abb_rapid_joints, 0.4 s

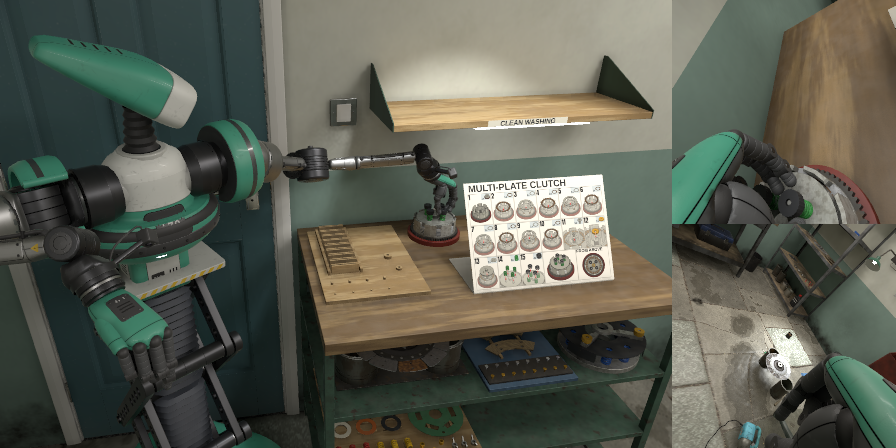R joints 112 71 -98 124 69 -63 48, 485 -202 278, 13 2 -99, 97 21 13, 5, tips 15 32 125, 16 61 126, 7 43 74, -10 40 66, -21 39 59. L joints -33 63 59 58 40 -64 39, 168 875 103, -1 0 -100, -5 -100 0, 28, tips 15 -25 124, 23 -68 125, 7 -68 125, -10 -40 66, -21 -39 60. Torso joints 315. Base. Camera 1076 -389 801, -67 59 -44, 66 75 0
T_ROB_R: MoveAbsJ [112.2,71.0,-97.6,124.5,68.9,-62.6,47.7], vmax, fine, tool0;
T_ROB_R: g_MoveTo 4.6;
T_ROB_R: Set_thumb [14.9,32.4,124.6];
T_ROB_R: Set_index [15.7,61.1,125.7];
T_ROB_R: Set_middle [6.5,43.1,73.6];
T_ROB_R: Set_ring [-10.1,40.1,66.1];
T_ROB_R: Set_little [-21.2,39.1,59.4];
T_ROB_L: MoveAbsJ [-33.5,63.4,58.6,58.0,40.0,-63.9,38.5], vmax, fine, tool0;
T_ROB_L: g_MoveTo 28.2;
T_ROB_L: Set_thumb [15.1,-24.8,124.1];
T_ROB_L: Set_index [23.4,-67.8,125.5];
T_ROB_L: Set_middle [6.6,-68.3,125.0];
T_ROB_L: Set_ring [-9.6,-40.0,65.7];
T_ROB_L: Set_little [-21.0,-38.8,60.0];
Set_torso [315.3];
Set_base [0.0,0.0,0.0];

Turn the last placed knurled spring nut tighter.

T_ROB_R: MoveAbsJ [112.2,71.0,-97.7,124.4,69.0,-62.6,47.7], vmax, fine, tool0;
T_ROB_R: g_MoveTo 5.1;
T_ROB_R: Set_thumb [14.8,32.5,124.6];
T_ROB_R: Set_index [16.3,61.3,125.8];
T_ROB_R: Set_middle [6.5,43.1,73.7];
T_ROB_R: Set_ring [-10.1,40.1,65.9];
T_ROB_R: Set_little [-21.0,39.1,59.4];
T_ROB_L: MoveAbsJ [-33.0,64.0,57.1,58.1,37.5,-65.5,44.6], vmax, fine, tool0;
T_ROB_L: g_MoveTo 27.4;
T_ROB_L: Set_thumb [15.5,-25.1,124.3];
T_ROB_L: Set_index [23.4,-67.7,125.5];
T_ROB_L: Set_middle [6.6,-68.4,124.9];
T_ROB_L: Set_ring [-9.6,-40.0,65.8];
T_ROB_L: Set_little [-20.7,-38.8,59.9];
Set_base [0.0,0.2,0.0];
